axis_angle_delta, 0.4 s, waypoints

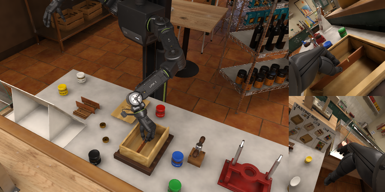R 546 -135 1187, 0 0 -100, 100 0 0, 81, tips 13 -10 103, 18 89 104, 3 90 105, -11 90 102, -24 88 86. L 553 579 837, 20 10 -97, 15 -99 -6, 1, tips 13 -30 105, 17 -44 106, 3 -44 105, -11 -40 103, -23 -41 92. Base. Camera 1064 1099 1712, -53 -55 -64, -72 69 1

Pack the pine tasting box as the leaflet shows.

right position: 0.0 -0.1 0.0
left position: 0.0 0.0 -1.8; rotation: -0.01 -0.03 -1.00 0.8; gripper: 0.0; thumb: 0.0 -0.7 -0.2; index: 0.0 0.2 -0.1; middle: 0.0 0.0 0.0; ring: 0.0 0.1 -0.1; little: 0.0 0.0 0.0
base: 0.0 0.0 0.0
